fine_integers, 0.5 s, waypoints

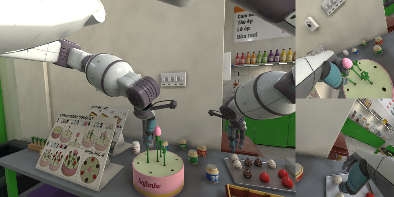R 865 -444 89, 1 1 -100, 88 -48 1, 45, tips 21 25 153, 34 90 155, 9 91 155. L 575 -72 182, 5 7 -100, -92 -38 -8, 1, tips 21 -49 153, 33 -70 154, 9 -71 154. Base. Camera 34 -296 417, 92 37 -9, 37 -93 -2
86493,-44377,8890,-27028,-15992,-190,4475,2110,2543,15333,3362,9032,15495,924,9084,15459,57461,-7168,18157,-25399,16895,-29,91,2108,-4885,15252,3342,-6963,15382,882,-7067,15365,0,0,0

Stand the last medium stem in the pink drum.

86496,-44380,8901,-27029,-15992,-192,4503,2101,2551,15333,3315,9088,15492,927,9087,15455,57433,-7182,16890,-25398,16900,-32,0,2161,-6203,14820,3216,-6269,15154,805,-6437,15044,1,11,-1
